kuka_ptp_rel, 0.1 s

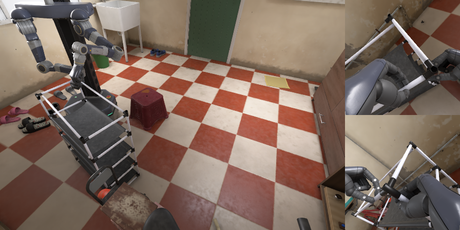R joints -41 13 -44 71 97 71 10, 386 193 693, 66 75 -2, 75 -66 -1, 0, tips 15 46 122, 24 49 125, 5 44 121, -10 43 56, -22 41 51. L joints 64 59 -72 105 68 -91 -10, 431 240 749, -21 13 -97, -72 65 25, 5, tips 15 -36 124, 23 -57 125, 7 -56 125, -10 -43 56, -22 -42 51. Torso joints 391. Base. Camera 1497 850 1392, -74 2 -67, 2 100 1

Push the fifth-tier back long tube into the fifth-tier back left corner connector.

L: PTP_REL {A1 -0.14, A2 0.21, A3 0.24, A4 -0.02, A5 0.19, A6 -0.16, A7 0.11}
L: GRIP(0.0)
